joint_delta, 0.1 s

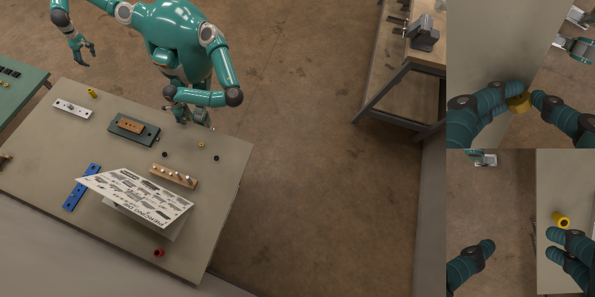R joints 69 116 -43 131 116 -87 39, 294 -372 1068, 1 0 -100, 100 0 1, 53, tips 0 -36 145, 12 34 146, -12 34 146. L joints 71 59 -65 126 -102 93 -79, 351 175 870, -2 8 -100, -94 -34 -1, 13, tips 0 18 145, 12 -5 145, -12 -19 147. Torso joints 470. Base. Camera 879 661 1983, -36 -17 -92, -38 93 -2

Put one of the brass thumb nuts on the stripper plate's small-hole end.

R500500500500500500500501t500500500i500501500m500501500 L504502503490505500490487t500496498i500499501m500507498 B500500500
